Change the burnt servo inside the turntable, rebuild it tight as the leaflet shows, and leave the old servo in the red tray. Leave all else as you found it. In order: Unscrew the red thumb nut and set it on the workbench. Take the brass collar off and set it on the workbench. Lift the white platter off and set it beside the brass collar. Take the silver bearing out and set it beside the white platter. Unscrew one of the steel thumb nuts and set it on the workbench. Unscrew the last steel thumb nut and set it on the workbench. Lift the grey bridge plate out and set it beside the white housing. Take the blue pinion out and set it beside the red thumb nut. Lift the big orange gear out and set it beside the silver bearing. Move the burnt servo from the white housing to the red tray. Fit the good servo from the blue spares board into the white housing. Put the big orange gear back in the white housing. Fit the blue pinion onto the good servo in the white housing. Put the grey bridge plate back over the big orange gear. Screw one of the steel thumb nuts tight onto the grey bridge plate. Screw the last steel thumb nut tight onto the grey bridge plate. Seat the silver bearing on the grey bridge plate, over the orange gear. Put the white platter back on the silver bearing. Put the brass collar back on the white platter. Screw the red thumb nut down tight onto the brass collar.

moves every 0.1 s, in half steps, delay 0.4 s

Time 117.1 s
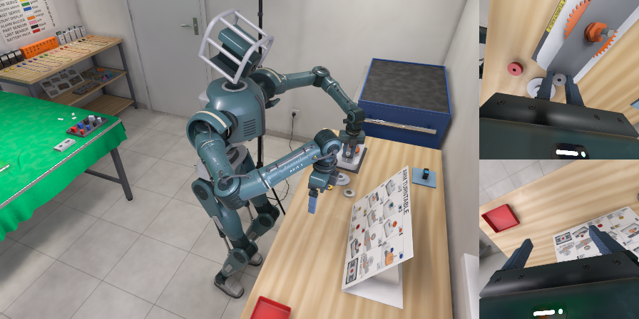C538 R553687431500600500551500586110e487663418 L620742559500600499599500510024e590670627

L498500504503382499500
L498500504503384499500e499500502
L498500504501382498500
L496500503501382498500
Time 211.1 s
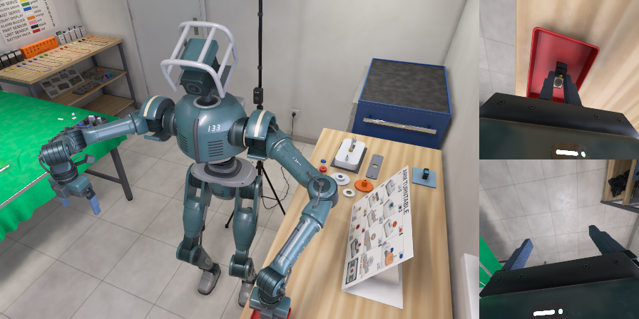C538 R367687427500600500595500468110e340664489 L512753367500600500594500465024e555672424

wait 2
L503484504
L508466511500502500500
L531460533500506500500
L553462559500510500500e570472548
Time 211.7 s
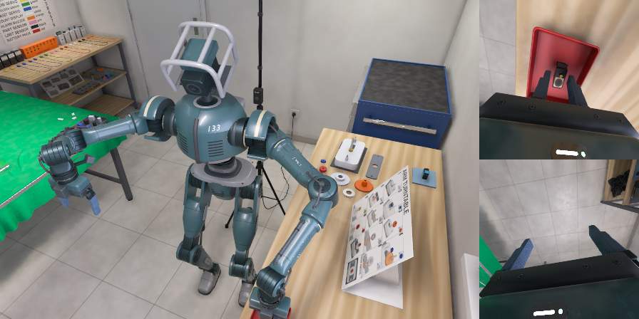C538 R367687427500600500595500468110e340664489 L511752367500600500594500465033e555672424

L564462574500512500500
L567458577502514501500
L568458575502514501500
L567460577503514499500
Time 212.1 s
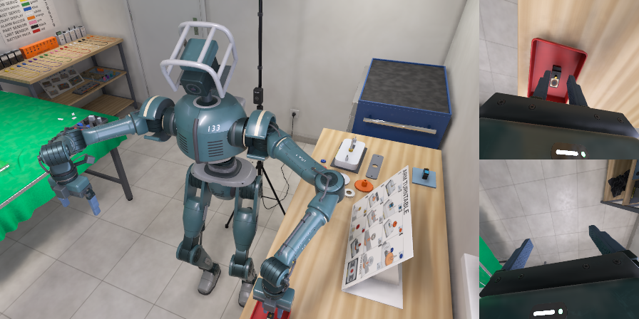C538 R367687427500600500595500468110e340664489 L518745375500600499592500461033e564668430

L569460578501514498500
L569458578500514500500
L567458577502512501500
L569460578503512499500
